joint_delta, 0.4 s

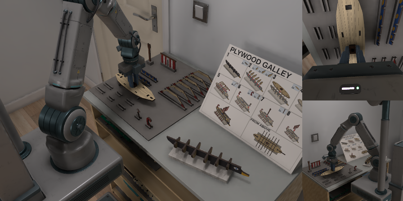R joints -19 27 3 118 -3 35 116, 466 163 62, 1 0 -100, 100 -3 1, 17. Torso joints 528. Base. Camera -158 -674 840, 50 58 -65, 73 -68 -5

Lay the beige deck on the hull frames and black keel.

R624430494582505488332483 B500500500
